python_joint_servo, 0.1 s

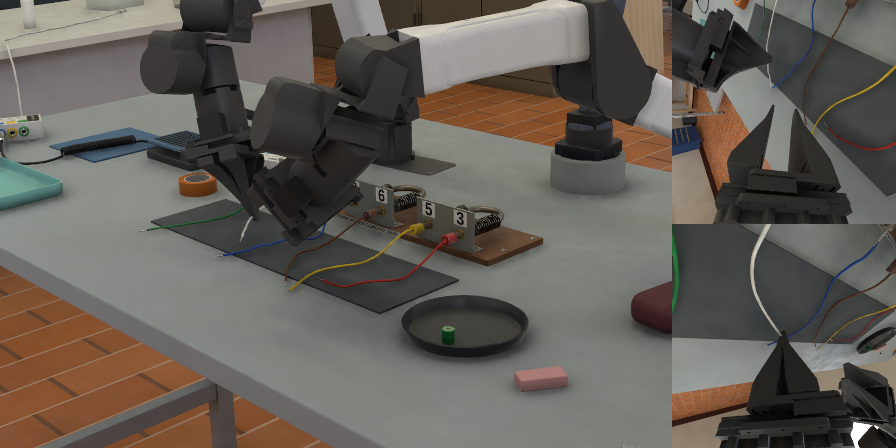R joints 8 24 95 49 69 -20, 434 -203 860, 16 38 -91, -52 81 25, 0. L joints 28 65 30 64 45 46, 473 -79 906, -10 -75 -66, -21 66 -72, 25. Camera 1302 758 1293, -68 -65 -33, -68 73 -4
right.servo_j([0.133, 0.417, 1.652, 0.849, 1.206, -0.353])
right.gripper.move(0.000)
left.servo_j([0.485, 1.126, 0.531, 1.111, 0.785, 0.808])
left.gripper.move(0.025)

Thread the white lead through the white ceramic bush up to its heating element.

right.servo_j([0.133, 0.457, 1.582, 0.917, 1.317, -0.304])
left.servo_j([0.464, 1.126, 0.487, 1.203, 0.851, 0.747])
